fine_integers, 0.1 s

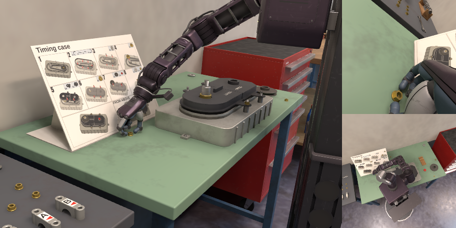R 458 58 0, 0 0 -100, 53 85 0, 13, tips 14 21 91, 14 57 91, 5 37 62, -8 33 55, -18 32 50. Base. Camera 63 1064 455, 24 -91 -33, -96 -28 7
45773,5776,14,8706,30164,-3,1308,1403,2139,9059,1447,5747,9134,537,3668,6209,-808,3346,5523,-1754,3244,5017,0,0,0

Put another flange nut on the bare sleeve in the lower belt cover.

45755,5792,4,8706,30168,0,789,1403,2639,9059,1447,5247,9134,538,3654,6170,-812,3350,5457,-1733,3242,5032,4,-4,0
